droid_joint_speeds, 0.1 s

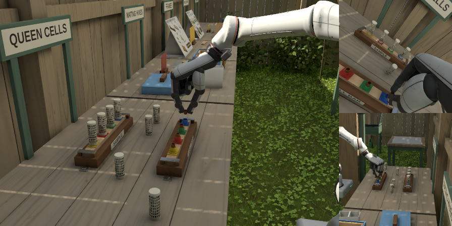R joints 42 2 99 16 63 -74, 547 -281 101, 4 0 -100, 100 3 4, 0, tips 21 52 176, 23 80 178, 9 64 89, -14 61 80, -31 59 72. Torso joints 301. Camera 365 719 471, 21 -91 -36, -97 -23 0

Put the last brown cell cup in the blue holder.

[0.02, 0.00, 0.06, 0.10, -0.06, -0.07, 1.00, 0.000, 0.000, 0.000, 0.000, 0.000, 0.000, 0.000, 0.000, 0.000, 0.000, 0.000, 0.000, 0.000, 0.000, 0.000, -0.001]
